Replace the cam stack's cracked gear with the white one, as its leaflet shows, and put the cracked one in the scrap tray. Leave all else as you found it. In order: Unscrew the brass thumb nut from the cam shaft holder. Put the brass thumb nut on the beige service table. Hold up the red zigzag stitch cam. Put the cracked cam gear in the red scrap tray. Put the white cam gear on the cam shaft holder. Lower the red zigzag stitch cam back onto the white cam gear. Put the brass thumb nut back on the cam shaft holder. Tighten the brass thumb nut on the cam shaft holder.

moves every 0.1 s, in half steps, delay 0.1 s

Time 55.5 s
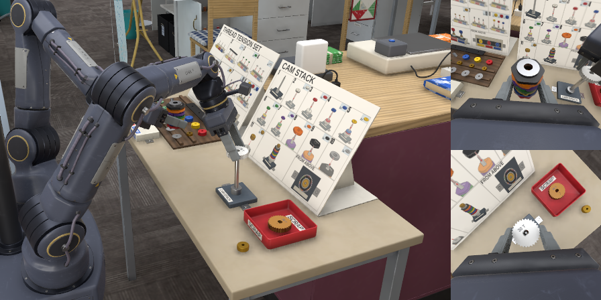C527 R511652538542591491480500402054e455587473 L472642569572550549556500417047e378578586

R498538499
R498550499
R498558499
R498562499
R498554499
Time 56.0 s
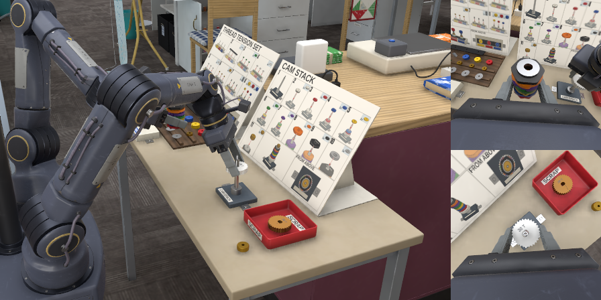C527 R511665538541591491480500402054e458588475 L472642569572550549556500417047e378578586

R498542499
R498526499
R498514499500500500515
R498504499
R498502499
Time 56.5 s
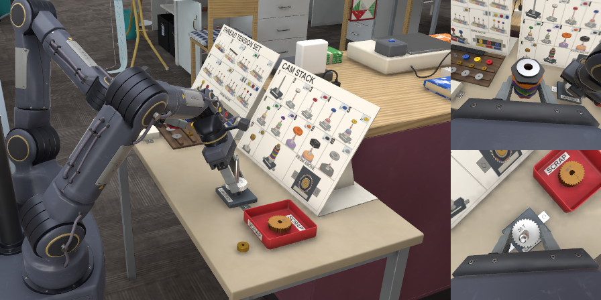C527 R511673538542591491480500402054e460590476 L472642569572550549556500417047e378578586

hold
hold
hold
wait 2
R498490499
R497478501
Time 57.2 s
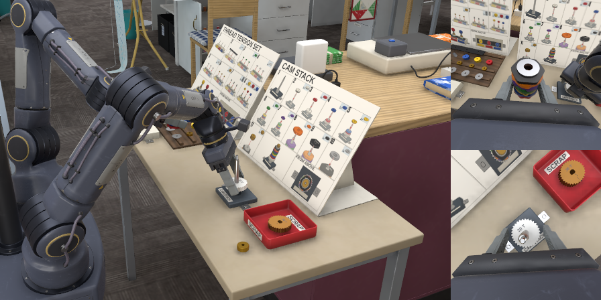C527 R511673538541591491480500402069e460590476 L472642569572550549556500417047e378578586

R495462501
R493448500
R493438500 L503500495
R494436499 L511500490500502500500
R495434497 L523500481500504500500
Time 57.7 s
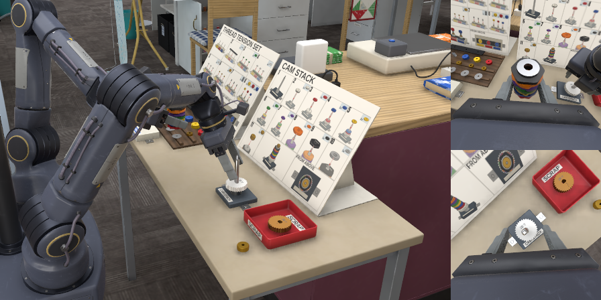C527 R509660538541591491480500402069e456587473 L473643568572550548556500417047e379578586

R495438492501502503500 L535500472500506500500
R497448475501502505500 L549502462501506498500
R499460451503502511477 L559504456501508498500
R503472425504504516500 L564504452500508500500
R505484410505506519500 L564504452500508500500
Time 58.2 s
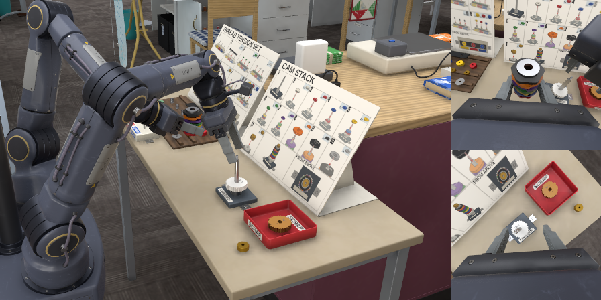C527 R509647528534594493478500402069e450584465 L487644558574550544551500414047e393579580

R504492400505506522500 L565504450498510499500
R503498399504506524500 L565502450499510497500
R504504400504506524500 L564502452501510498500
R505516407504504521500 L560504455500508500500
R503538418504504516500 L552502461500508500500e548522482
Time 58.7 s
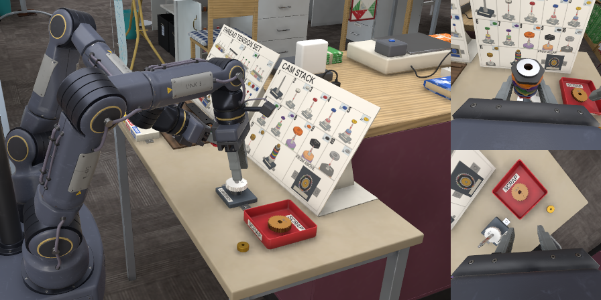C527 R511648502514599496473500404046e444583454 L505645545577550538544500410047e408583572

R501558433503504514500 L542500469
R500576449504504512500 L527500482499504497500
R501588456503502511500 L514500488
R499584462502502508500 L503498495
R499574467501502505500
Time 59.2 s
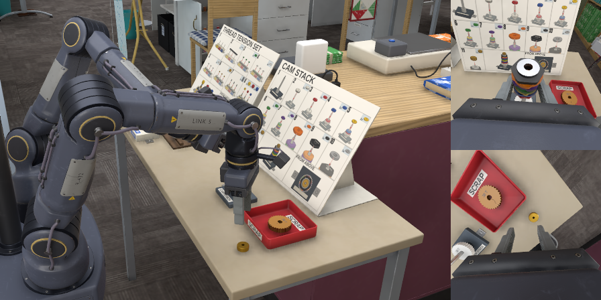C527 R512669487502600499470500404046e446585450 L512646540579550536541500409047e414587569

R498552476501502505500
R499530486
R499512495
hold
hold
